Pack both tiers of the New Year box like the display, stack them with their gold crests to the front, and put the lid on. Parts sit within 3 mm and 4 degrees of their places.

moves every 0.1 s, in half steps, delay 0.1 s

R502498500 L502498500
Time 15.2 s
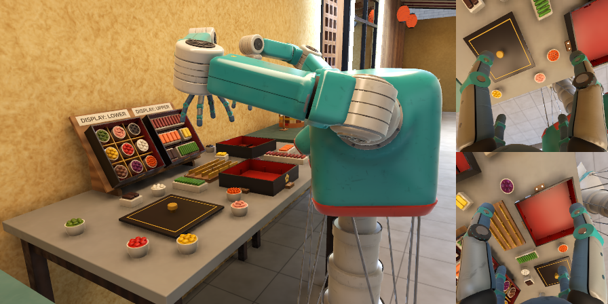C514 R520537561500600500479500402126t500427623i572500623m500572623r428500623e579496602 L482536489500600500520500598126t500573623i573500623m500427623r427500623e484501418

B499500494
B498500479
R504496499 B497500461
B495499451
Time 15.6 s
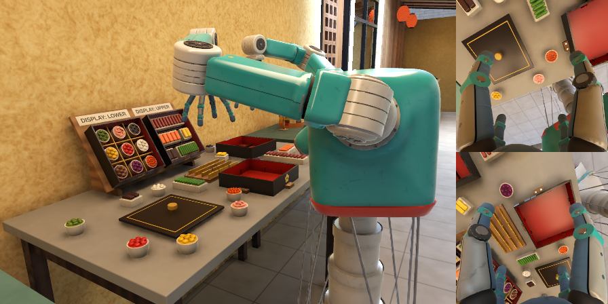C514 R525537563500600500475500403126t500427623i572500623m500572623r428500623e583496601 L484536492500600500524500597126t500573623i573500623m500427623r427500623e484501420

R504498501 B495497451
R500498500 B497495459
B498494476
hold
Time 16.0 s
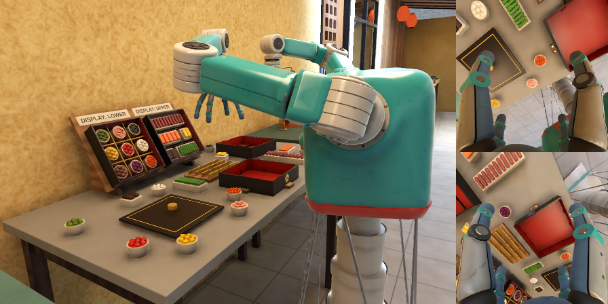C514 R540537568500600500464500407126t500427623i572500623m500572623r428500623e603496598 L490536502499600500536501593126t500573623i573500623m500427623r427500623e481501432

R498498498
hold
hold
hold
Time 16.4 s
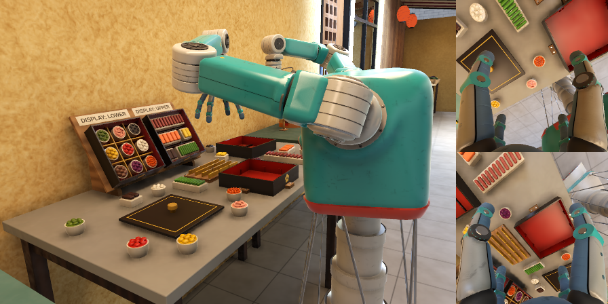C514 R541537568500600500463500407126t500427623i572500623m500572623r428500623e605496598 L490536503499600500537501593126t500573623i573500623m500427623r427500623e480501433

R496502499500502500500t500502500i499500500m500499500r501500500 B500500500
R490508500500506500500t500510500i490500500m500490500r510500500
R479516502500512500500t500512500i488500500m500488500r512500500
R471524502500516500500t500511500i489500500m500489500r511500500
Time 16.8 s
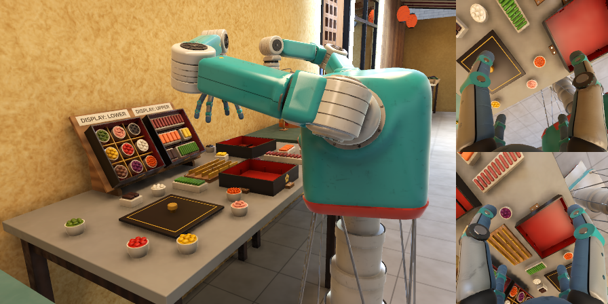C514 R538539568500600500460500408120t500433624i567500624m500567624r433500624e603496598 L490536503500600500537500593126t500573623i573500623m500427623r427500623e480501433

R460534504500522500500t500507499i490500499m500490499r510500499
R448542506502526500500t500506500i489500500m500489500r511500500
R438550506502532500500t500505500i489500500m500489500r511500500
R432554504500536502500t500506500i488500500m500488500r512500500
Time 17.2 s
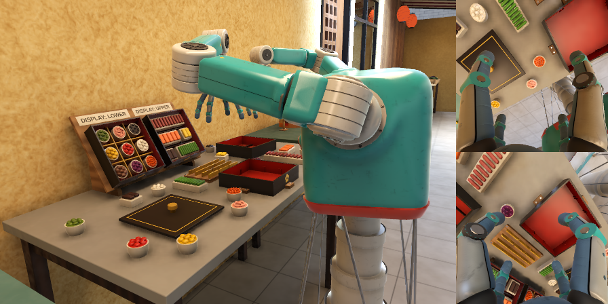C514 R528548569501600500444501417096t500444623i553500623m500553623r447500623e595499599 L490536503499600500537500593126t500573623i573500623m500427623r427500623e480501433

R429556506500536502500t500507500i489500500m500489500r511500500
R429554506500536500500t500508500i489500500m500489500r511500500
R429552506502538500500t500508500i488500500m500488500r512500500
R427550505502538502500t500508500i488500500m500488500r512500500e435522487
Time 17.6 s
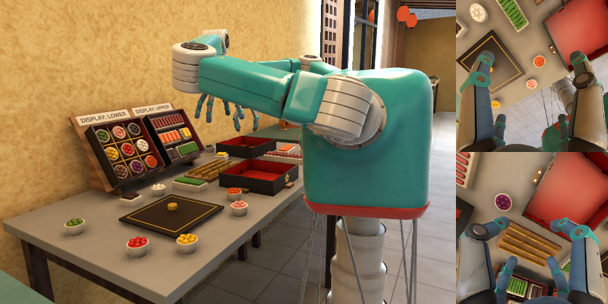C514 R512560571501600499423500436075t500452623i541500623m500541623r459500623e580505599 L490536503499600500537500593126t500573623i573500623m500427623r427500623e480501433

R425548505500538502500t500509500i488500500m500488500r512500500e434522482
R425546507500538502500t500512500i487500500m500487500r513500500e431524478
R429552506502536500500t500512500i487500500m500487500r513500500e437530477
R436556505502534500500t500512500i494500500m500494500r506500500
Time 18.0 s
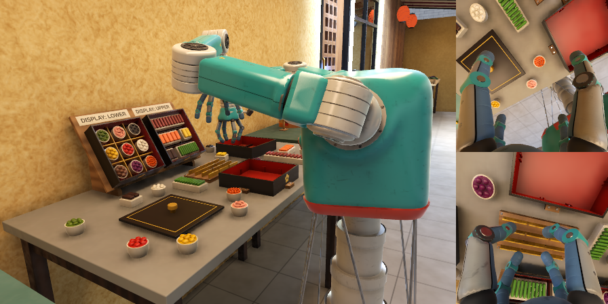C514 R496572572500600500408500461049t500464623i527500624m500527624r473500624e565510595 L490536503499600500537500593126t500573623i573500623m500427623r427500623e480501433

R450560504500526502500t500513499i494500499m500494499r506500499
R467562503500518502500t500508500i497500499m500497499r503500499
R481552502502510502500t500508497i484500494m500484494r516500494
R492542500502506502500t500502500i498500500m500498500r502500500
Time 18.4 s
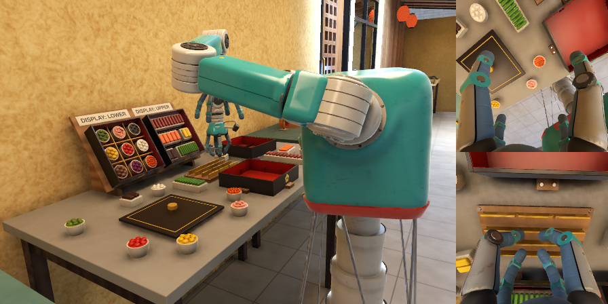C514 R485586573500600500402500478029t500477623i520500623m500520623r480500623e555518591 L490536503500600500537500593126t500573623i573500623m500427623r427500623e480501433

R498528500t500506498i492500497m500492497r508500497
R500516500500500500500t500515493i483500490m500483490r517500490
Rt500499501i502500501m500502501r498500501
R502500498t500497503i509500504m500509504r491500504
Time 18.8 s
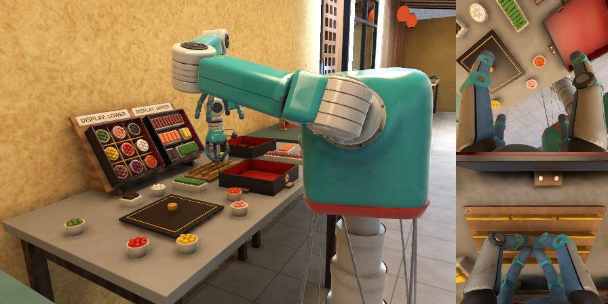C514 R484592574500600500402500480006t500488619i507500618m500507618r493500618e553522590 L490536503500600500537500593126t500573623i573500623m500427623r427500623e480501433

hold
R502496498
hold
hold
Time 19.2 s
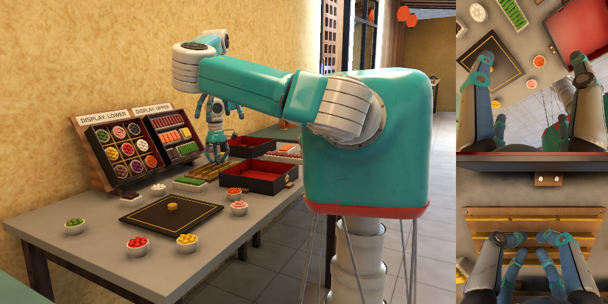C514 R485592573500600500402500480023t500481623i518500623m500518623r482500623e553522590 L490536503500600500537500593126t500573623i573500623m500427623r427500623e480501433

R502494498
R502492498
hold
hold
